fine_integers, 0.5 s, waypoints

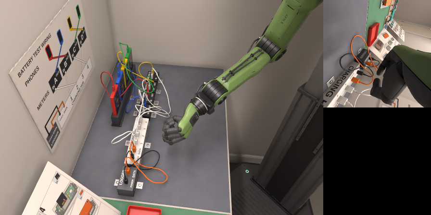R 476 -286 117, 70 -60 -40, 64 77 -4, 2, tips 18 35 106, 18 60 108, 6 44 74, -10 40 66. Base. Camera 807 157 824, -41 -55 -73, -80 60 0
47610,-28626,11717,6573,19026,-4831,213,1759,3456,10622,1817,5979,10765,635,4359,7437,-982,3981,6602,0,0,0

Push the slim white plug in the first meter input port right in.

39022,-40230,8529,5565,19839,-3954,241,1747,3403,10641,1812,6026,10735,601,4395,7375,-981,3981,6611,2,0,4
